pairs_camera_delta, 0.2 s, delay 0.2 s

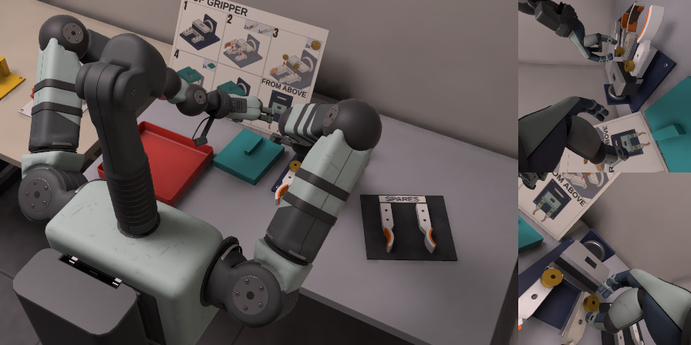R 152 -5 1462, 0 68 73, 67 -54 50, 35, tips 13 16 104, 20 63 106, 5 63 105, -9 34 55. L -11 -129 1525, 23 11 97, -97 4 22, 57, tips 12 -4 105, 20 -74 105, 5 -74 105, -9 -34 55. Base. Camera 1173, -1 -68 -73

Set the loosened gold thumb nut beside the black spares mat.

R: position x=+4 y=-1 z=+1 rotation rx=+0.1 ry=+10.1 rz=+9.9 grip=-1 thumb thumb_x=+0 thumb_y=+0 thumb_z=+0 index index_x=+0 index_y=+0 index_z=+0 middle middle_x=+0 middle_y=+0 middle_z=+0 ring ring_x=+0 ring_y=+0 ring_z=+0 | L: position x=+0 y=+0 z=+0 grip=+1 thumb thumb_x=+0 thumb_y=+0 thumb_z=+0 index index_x=+0 index_y=+0 index_z=+0 middle middle_x=+0 middle_y=-1 middle_z=+0 ring ring_x=+0 ring_y=+0 ring_z=-1 | base forward=+0 left=+0 turn_left=+0.0
